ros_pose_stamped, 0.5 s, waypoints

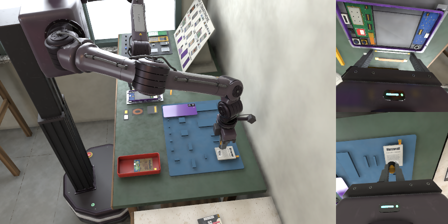R 569 -423 72, 0 0 -100, -15 -99 0, 16. L 332 78 14, 4 26 -97, -99 16 0, 105. Base. Camera 209 -1009 947, 16 67 -72, 97 -26 -2
right_pose: {position: {x: 0.5688, y: -0.4235, z: 0.0718}, orientation: {x: -0.997, y: 0.077, z: -0.001, w: 0.002}}
right_gripper: {position: 0.0164}
left_pose: {position: {x: 0.3321, y: 0.0775, z: 0.0142}, orientation: {x: -0.642, y: 0.755, z: 0.085, w: 0.100}}
left_gripper: {position: 0.1047}
base: {forward: 0.0000, left: 0.0000, turn_left: 0.000}

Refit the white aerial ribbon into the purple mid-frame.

right_pose: {position: {x: 0.5689, y: -0.4236, z: 0.0716}, orientation: {x: -0.997, y: 0.077, z: -0.001, w: 0.002}}
right_gripper: {position: 0.0000}
left_pose: {position: {x: 0.3318, y: 0.0780, z: 0.0127}, orientation: {x: -0.642, y: 0.755, z: 0.086, w: 0.100}}
left_gripper: {position: 0.0968}
base: {forward: -0.0002, left: 0.0000, turn_left: 0.000}
